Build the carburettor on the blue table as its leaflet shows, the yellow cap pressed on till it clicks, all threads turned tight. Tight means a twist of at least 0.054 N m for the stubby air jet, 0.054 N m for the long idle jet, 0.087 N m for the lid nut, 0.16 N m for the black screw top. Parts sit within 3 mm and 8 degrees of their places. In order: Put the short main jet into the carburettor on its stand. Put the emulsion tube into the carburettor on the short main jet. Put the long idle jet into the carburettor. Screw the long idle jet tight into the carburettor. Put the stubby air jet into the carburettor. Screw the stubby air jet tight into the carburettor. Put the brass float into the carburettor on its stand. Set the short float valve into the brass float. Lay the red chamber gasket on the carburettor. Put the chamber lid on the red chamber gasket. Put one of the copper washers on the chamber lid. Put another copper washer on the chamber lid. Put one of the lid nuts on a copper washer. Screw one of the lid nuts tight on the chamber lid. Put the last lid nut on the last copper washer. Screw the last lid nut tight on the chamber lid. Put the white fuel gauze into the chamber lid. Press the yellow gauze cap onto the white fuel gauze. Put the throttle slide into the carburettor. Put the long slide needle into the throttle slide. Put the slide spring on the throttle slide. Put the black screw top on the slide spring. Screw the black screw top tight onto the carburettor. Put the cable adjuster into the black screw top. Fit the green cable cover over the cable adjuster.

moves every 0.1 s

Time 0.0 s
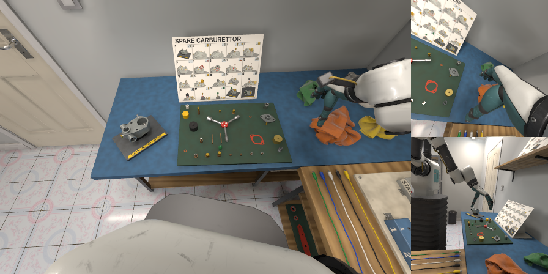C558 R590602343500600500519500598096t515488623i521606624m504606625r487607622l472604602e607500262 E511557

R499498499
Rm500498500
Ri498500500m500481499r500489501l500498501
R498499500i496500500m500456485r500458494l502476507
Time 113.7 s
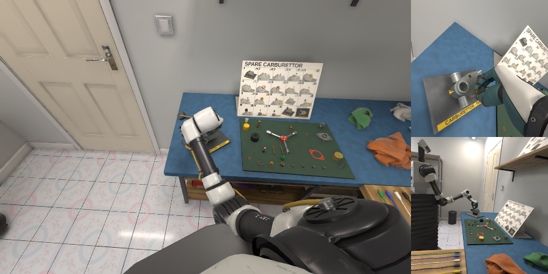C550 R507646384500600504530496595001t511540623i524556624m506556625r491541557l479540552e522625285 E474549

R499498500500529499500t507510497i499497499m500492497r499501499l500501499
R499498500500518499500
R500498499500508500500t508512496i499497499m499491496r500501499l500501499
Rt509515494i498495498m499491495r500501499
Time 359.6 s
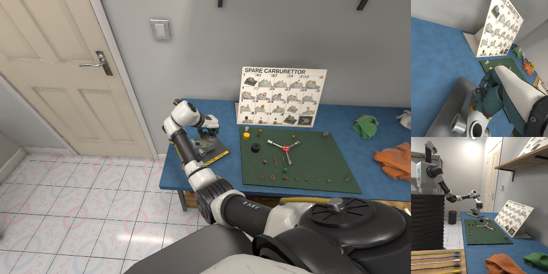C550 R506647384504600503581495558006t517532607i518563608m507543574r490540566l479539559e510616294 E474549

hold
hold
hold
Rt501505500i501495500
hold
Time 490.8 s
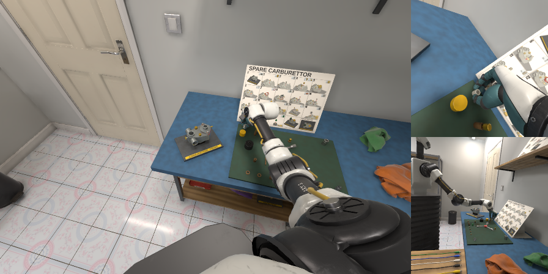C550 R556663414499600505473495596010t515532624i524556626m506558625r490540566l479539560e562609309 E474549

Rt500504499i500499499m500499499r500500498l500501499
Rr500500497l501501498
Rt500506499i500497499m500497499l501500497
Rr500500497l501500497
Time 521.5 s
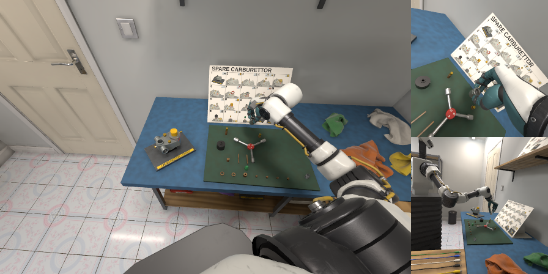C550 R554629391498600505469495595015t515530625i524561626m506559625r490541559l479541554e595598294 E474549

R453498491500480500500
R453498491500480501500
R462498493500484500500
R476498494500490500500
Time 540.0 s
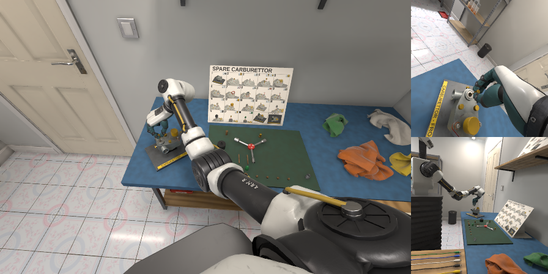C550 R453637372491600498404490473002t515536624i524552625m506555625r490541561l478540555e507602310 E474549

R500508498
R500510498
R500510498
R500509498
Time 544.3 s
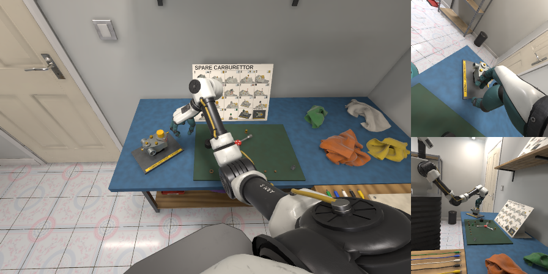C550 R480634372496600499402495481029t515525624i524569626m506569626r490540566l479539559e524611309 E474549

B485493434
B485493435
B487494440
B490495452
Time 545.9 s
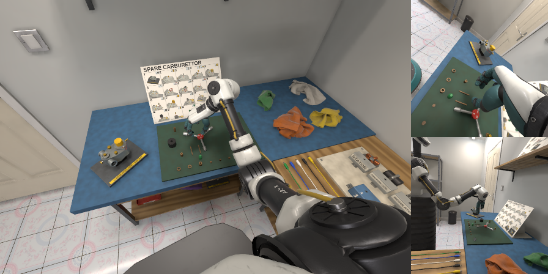C550 R497634373495600500401495487029t515525624i524569626m506569626r490540566l479539559e541613309 E474549

R562499500500506500500
R563498500500506500500
R562498500500506500500
R562498501500506500500
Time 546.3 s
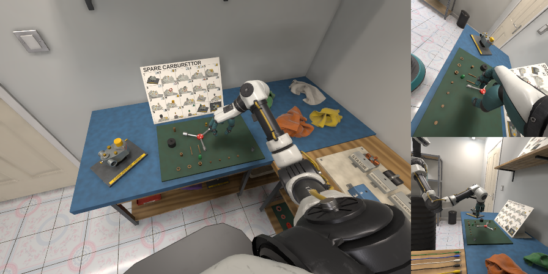C550 R522634374495600500400495495029t515525624i524569626m506569626r490540566l479539559e568609306 E474549

R562499501500506500500
R563500501500506500500
R562504501500506501500
R556515501500505500500
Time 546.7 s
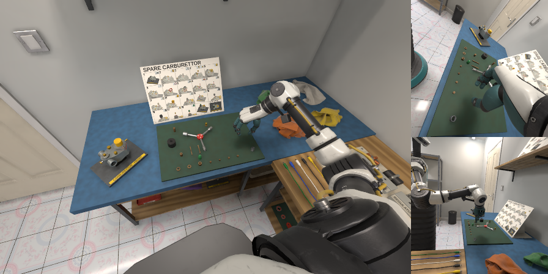C550 R547636375495600500400495504029t515525624i524569626m506569626r490540566l479539559e592595301 E474549

R549528501500505500500
R533539500
R518541500500502500500
R506531499
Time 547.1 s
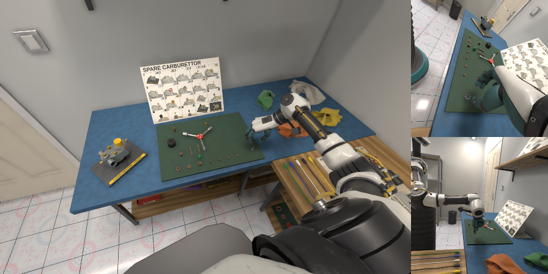C550 R560651375494600500400494508029t515525624i524569626m506569626r490540566l479539559e595594298 E474549

R502519499
R500513499
R499511499
R499506498
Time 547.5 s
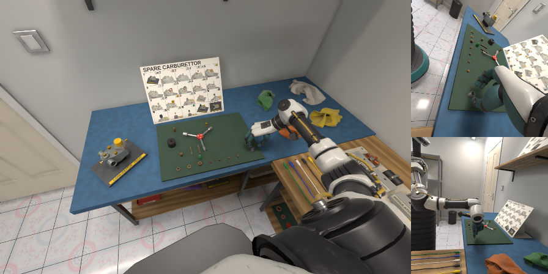C550 R560657375494600500400494508029t515525624i524569626m506569626r490540566l479539559e592598298 E474549

R499501499
hold
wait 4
R498505499
R498512500
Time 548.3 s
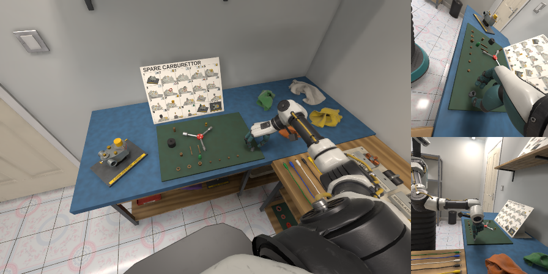C550 R560658376495600501400495508029t515525624i524569626m506569626r490540566l479539559e591599298 E474549

R498515500
R498512500
R498507499
hold
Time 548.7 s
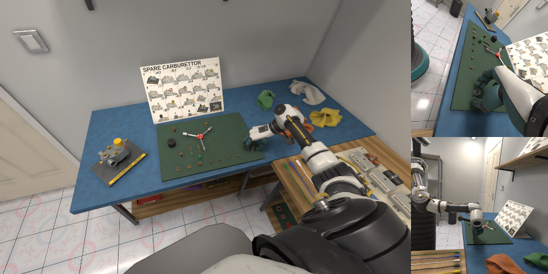C550 R560664376495600500400495508029t515525624i524569626m506569626r490540566l479539559e587602299 E474549

hold
Rt500506500i500494500m500494500
R500498499
Rt500506500i500494500m500494500
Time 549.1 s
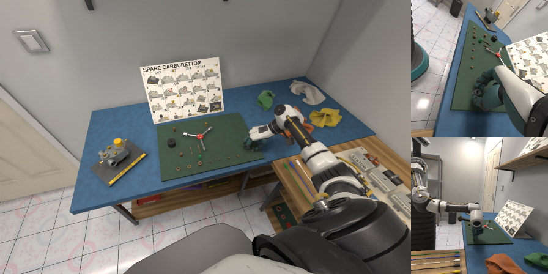C550 R560664376495600500400495508019t515529624i524564626m506564626r490540566l479539559e587602299 E474549

Rt500505500i500494500m500494500
Rt500504500i500494500m500494500
Rt500504500i500494500m500494500
Ri500493500m500494500
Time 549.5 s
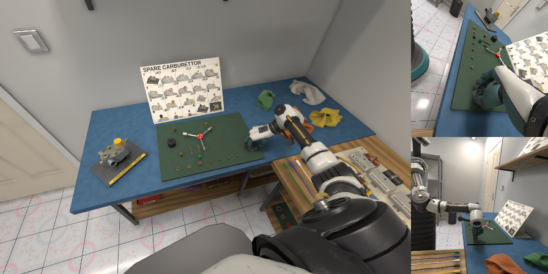C550 R560664376495600500400495508011t515532625i524558626m506558626r490540566l479539559e587602299 E474549

Rt500503499i500497499m500498499
Rt500506498m500498498r500501498l500500498
Rr500500497
Rl501500497
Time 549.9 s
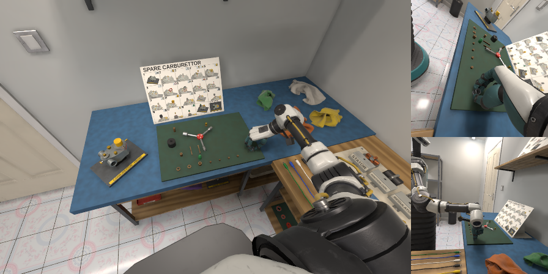C550 R560664376495600500400495508010t515533624i524558626m506558626r490540564l478539558e587602299 E474549

Rt501505499r500500497l501501498
hold
hold
R499493499
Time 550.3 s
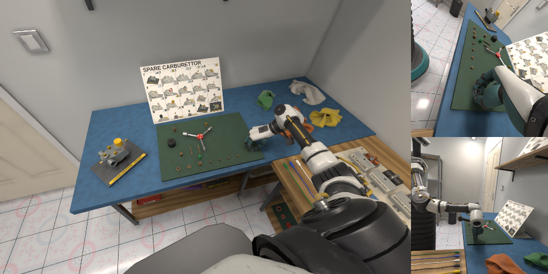C550 R560664376495600500400495508010t515533625i524558626m506558625r490540562l479540556e587602299 E474549

R499488499i499497499r500501499l500500499
R500483499
R499479499
R495466500
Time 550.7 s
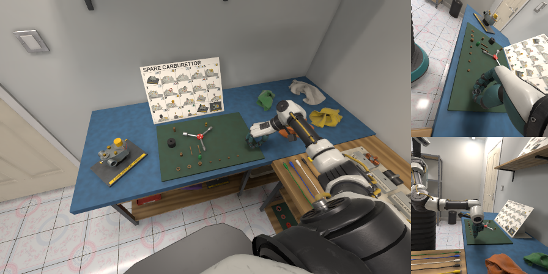C550 R559657376495600501400495508010t515533625i524558626m506558625r490541561l479540555e591599298 E474549

R489455501
R479449504
R468451506
R456461509
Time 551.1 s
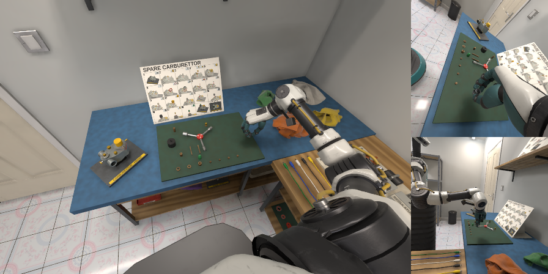C550 R550638378495600501400495508010t515533625i524558626m506558625r490541561l479540555e593594301 E474549

R447472511
R442483513500499500500
R440491513
R442496513
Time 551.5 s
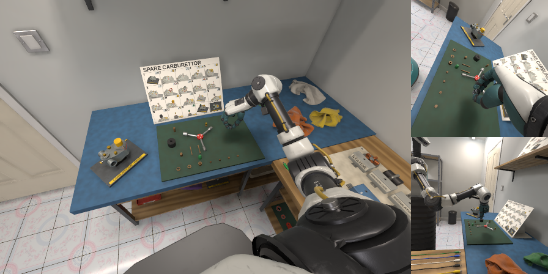C550 R527632383495600500400495507010t515533625i524558626m506558625r490541561l479540555e574603308 E474549

R447498511
R461498508
R475498504
R488498501
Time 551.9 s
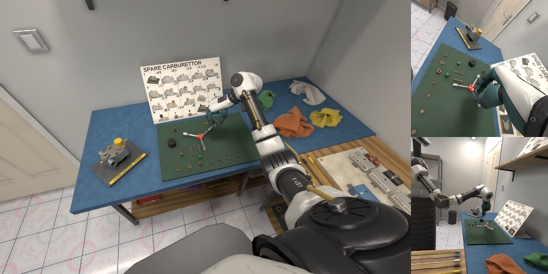C550 R513632386495600500400495507010t515533625i524558626m506558625r490541561l479540555e556607313 E474549

hold
hold
hold
B500500503
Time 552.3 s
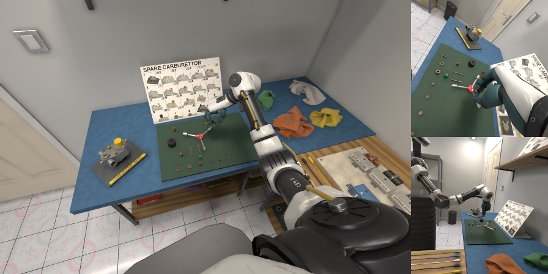C550 R512632387495600501400495507010t515533625i524558626m506558625r490541561l479540555e555607313 E474549

B500500511
B500500523
B500500536
B500500548
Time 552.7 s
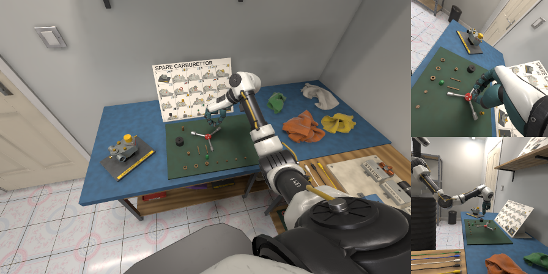C550 R512632387495600501400495507010t515533625i524558626m506558625r490541561l479540555e556607312 E474549

B500500558
B500499566
B500499573
B500500577
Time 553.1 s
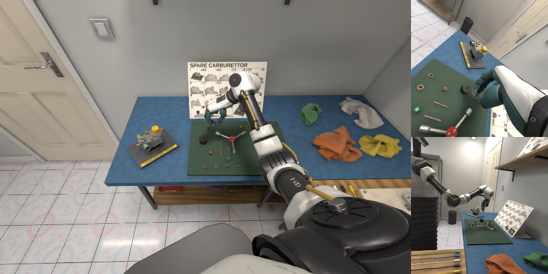C550 R512632387495600501400495507010t515533625i524558626m506558625r490541561l479540555e557607312 E474549

B499500578
B499500578
B500499577
B500499571
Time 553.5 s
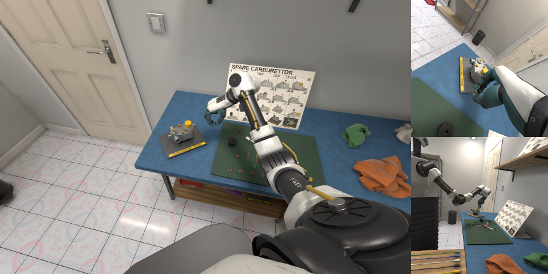C550 R512632387495600501400495507010t515533625i524558626m506558625r490541561l479540555e557607312 E474549

B500500563
B500500556
B500500546
B500500534
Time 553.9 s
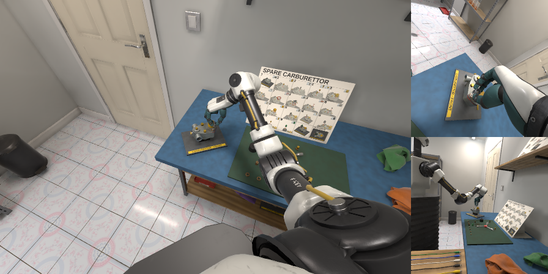C550 R512632386495600500400495507010t515533625i524558626m506558625r490541561l479540555e556607312 E474549

B500500522
hold
hold
hold
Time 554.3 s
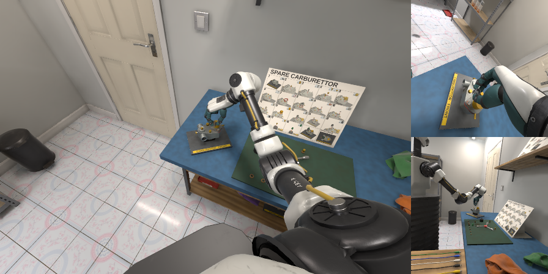C550 R512632387495600501400495507010t515533625i524558626m506558625r490541561l479540555e555607313 E474549

hold
hold
hold
R490498502
R479499505
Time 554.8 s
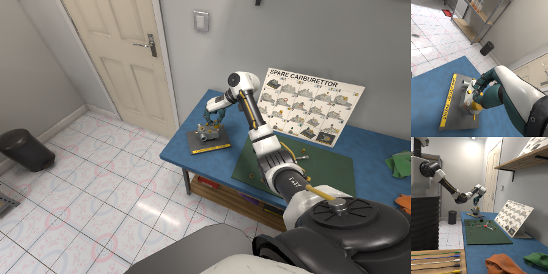C550 R510632387495600501400495507010t515533625i524558626m506558625r490541561l479540555e553607314 E474549

R467501509500501500500
R463503510
R472507507
R487510502
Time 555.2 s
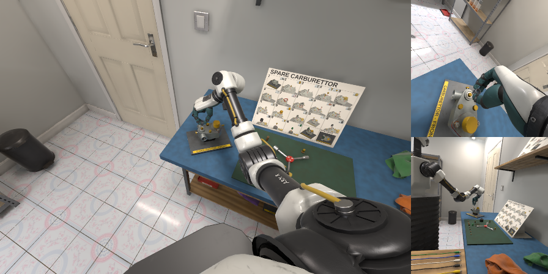C550 R499635391495600500400495508010t515533625i524558626m506558625r490541561l479540555e541605316 E474549

R498511499
R501509499
R500505499
hold
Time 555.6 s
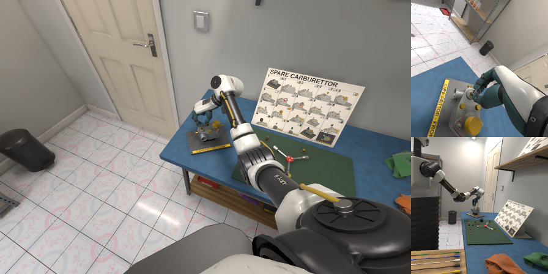C550 R498639391495600500400495508010t515533625i524558626m506558625r490541561l479540555e539606316 E474549

hold
hold
hold
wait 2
R500503498500500499500
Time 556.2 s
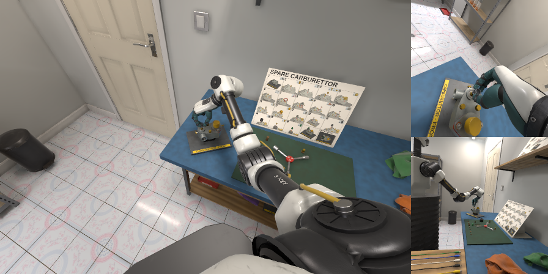C550 R498639391495600501400495508010t515533625i524558626m506558625r490541561l479540555e539606316 E474549

R500507497499500499500
hold
hold
R500498499
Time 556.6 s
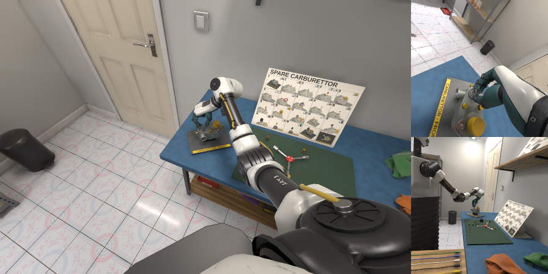C550 R498641391496600499400496508010t515533625i524558626m506558625r490541561l479540555e539606315 E474549

hold
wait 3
R499500499
R499501499
hold
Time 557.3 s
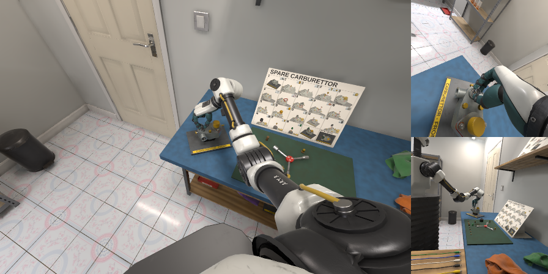C550 R498642391496600500400496508010t515533625i524558626m506558625r490541561l479540555e539606315 E474549

Rt500504499m500499500
Rt500501500i500499500
Rt500499500i500501500m500501500
Rt500497500i500503500m500503500
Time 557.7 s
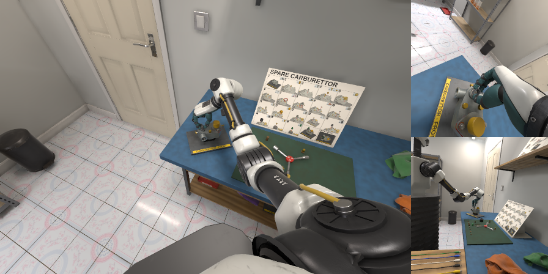C550 R498642391496600500400496508012t515532625i524559626m506559626r490541561l479540555e539606315 E474549

Rt500495500i500505500m500505500
Ri500505500
Rt500498500i500504500m500503500r500500502l500500502
Rt500501500l500499503
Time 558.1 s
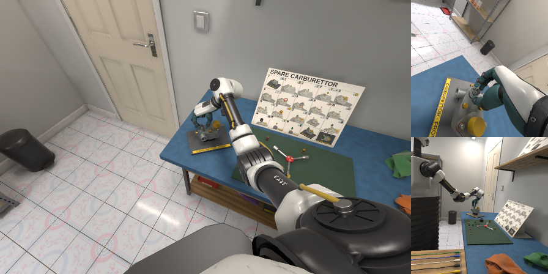C550 R498642391496600500400496508021t515528625i524564626m506564626r490541562l478540556e539606315 E474549

hold
Rr500500502l501499503
Rr500500502
hold
Rr500499501
Rr500499501
R500495498
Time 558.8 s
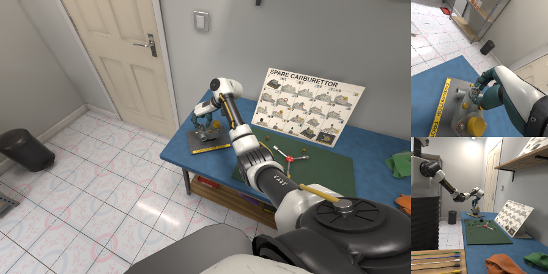C550 R498642391496600499400496508020t515529625i524565626m506564626r490540566l479539560e539606315 E474549

R500489498
R501483498
R502481498
R514484495t500490500i500510500m500511500
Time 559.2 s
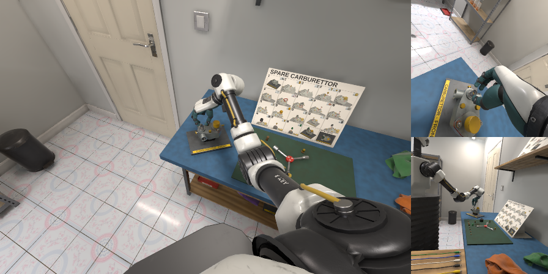C550 R499636391495600500400495508020t515529625i524565626m506564626r490540566l479539560e540606316 E474549

R533488491t500483500i500517500m500517500
R551493487
R560495485
R564497483
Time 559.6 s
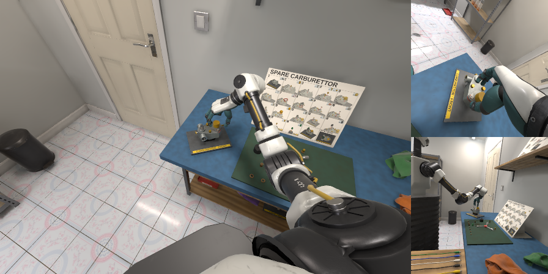C550 R520634386496600500400496508053t515513625i524581626m506581626r490540566l479539560e558606313 E474549

R564498483
R563499483
R563499483
R563502484
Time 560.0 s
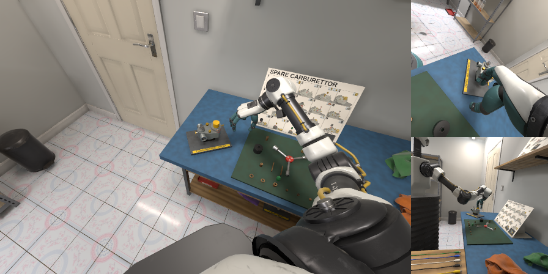C550 R546634379496600500400496508054t515512625i524582626m506581626r490540566l479539560e586598305 E474549

R561509484
R552521486
R537535490500499500500
R520538494
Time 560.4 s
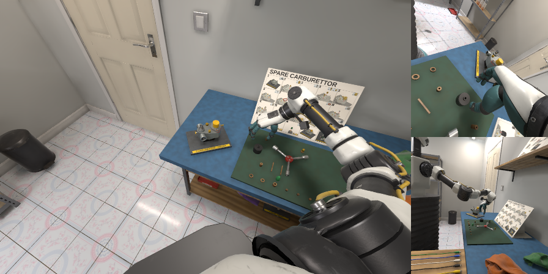C550 R565645375495600500400495507054t515512625i524582626m506581626r490540566l479539560e599588299 E474549

R507528497500500500500
R501517499
R499513498
R499510498
